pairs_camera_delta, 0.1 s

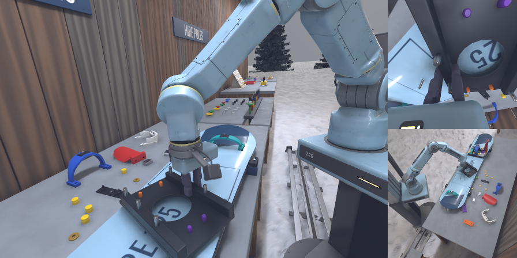R -9 132 425, 8 95 30, -73 26 -63, 17. Base. Camera 325, -7 -95 -30

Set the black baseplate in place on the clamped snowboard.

position x=-1 y=-15 z=-2 rotation rx=-1.3 ry=-12.0 rz=-3.5 grip=-8 | base forward=+0 left=+0 turn_left=+0.0
